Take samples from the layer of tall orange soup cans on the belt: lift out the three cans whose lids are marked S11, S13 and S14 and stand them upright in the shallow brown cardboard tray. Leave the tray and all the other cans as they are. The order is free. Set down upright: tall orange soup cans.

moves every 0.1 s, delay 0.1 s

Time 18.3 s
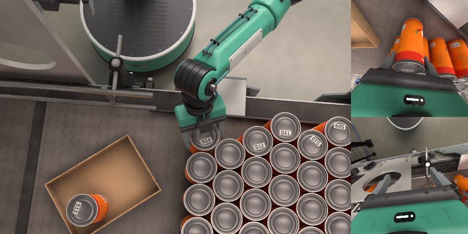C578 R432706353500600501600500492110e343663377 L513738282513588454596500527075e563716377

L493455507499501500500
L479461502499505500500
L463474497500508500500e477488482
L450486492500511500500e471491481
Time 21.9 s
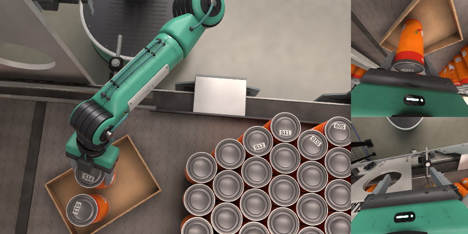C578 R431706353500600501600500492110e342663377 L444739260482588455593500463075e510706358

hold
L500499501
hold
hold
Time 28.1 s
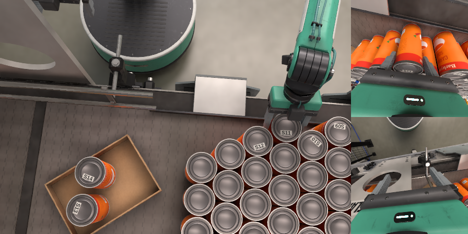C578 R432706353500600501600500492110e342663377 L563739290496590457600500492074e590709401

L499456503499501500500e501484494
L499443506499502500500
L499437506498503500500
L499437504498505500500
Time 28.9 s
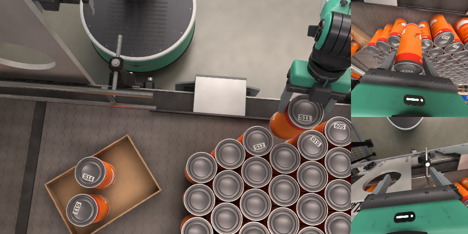C578 R432706353500600501600500492110e342663377 L563701292492590458598500481074e589696394

L456469486499508500500
L448483482499509500500
L445495480499510500500
L445500480499510500500e468497473
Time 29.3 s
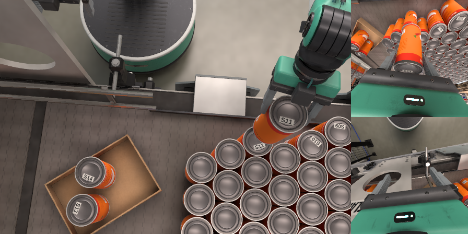C578 R432706353500600501600500492110e342663377 L547688286487590459595500469074e578690381

L446502481499509500500e468496475
L445501481499510501500e465496475
L445502481499510501500e463496476
L445502482499510500500
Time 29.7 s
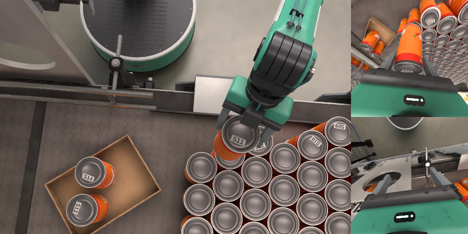C578 R432706353500600501600500492110e342663377 L521690275479590462589501454074e561689368

L445502483499510499500
L444503483500510500500
L444503483500509500500
L445503483499509500500
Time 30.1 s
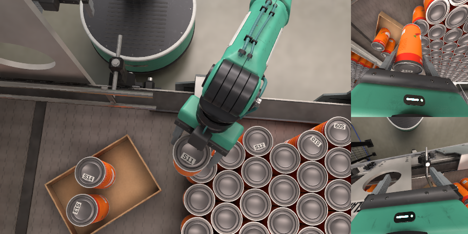C578 R432706353500600501600500492110e343663377 L498693267475590466581501441074e543686360

L446506484499509500500
L448511485499509501500
L453521486499508500500
L462532489500507500500
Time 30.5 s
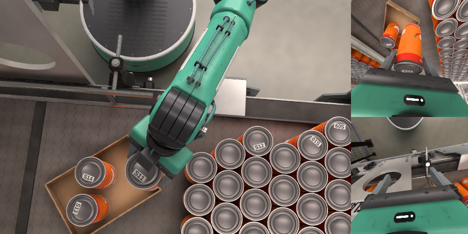C578 R431706353500600501600500492110e343662377 L475698259470590469572500431074e524684355

L478543494500507500500
L492549499499506500500
L501543502499505501500e501521501
L503531503500503501500e501513501
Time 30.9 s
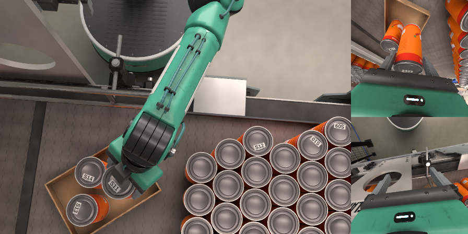C578 R431706353500600501600500492110e342663377 L466715256468590471566500425074e518690355

L503513502
L500503503
hold
hold
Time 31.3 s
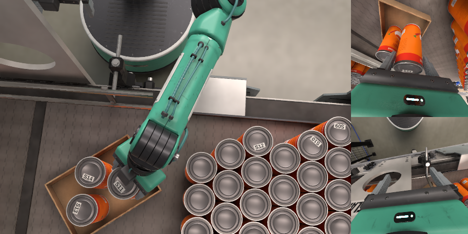C578 R431706353500600501600500491110e342663377 L467724256467590472564500423074e520694356

hold
hold
L502497503
L502496503
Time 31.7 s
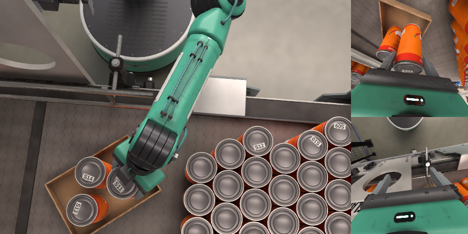C578 R431706353500600501600500492110e342663377 L467724256467590472564500423074e520694356

hold
hold
hold
L499509503
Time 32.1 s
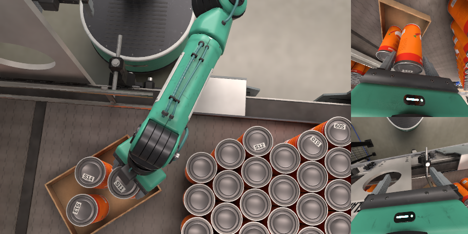C578 R431706353500600501600500492110e343663377 L467724256467590472564500423074e520694356

L498521503
L499528503
L499525502
L500518502
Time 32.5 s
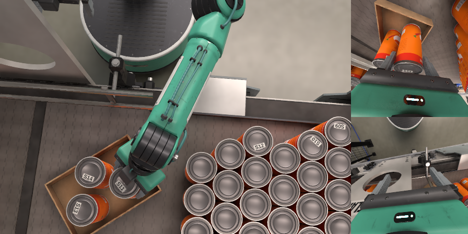C578 R431706353500600501600500492110e343663377 L467736256467590472564500423074e520700357

L500510503
L500502503
hold
hold
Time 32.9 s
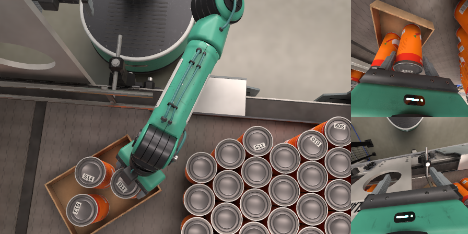C578 R431706353500600501600500492110e342663377 L467738256467590472564500423074e520702357

hold
L500501502500501500517
hold
L500500502500500500500
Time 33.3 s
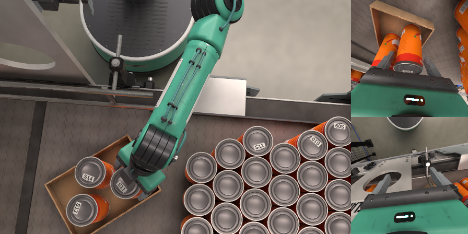C578 R431706353500600501600500492110e342663377 L467739256466590472563500423091e520702357

L500499502
L500493502
L500483502
L500470502
L501459502
